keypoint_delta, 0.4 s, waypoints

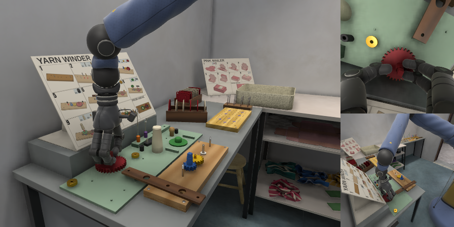R -186 345 639, -1 100 -4, -20 -4 -98, 22, tips 0 -23 158, 15 21 160, -15 21 160. Base. Camera 373, 0 29 96, 100 0 0

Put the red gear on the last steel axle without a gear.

R500500501497499487502500507t500504500i500493499m500495500 B500500500
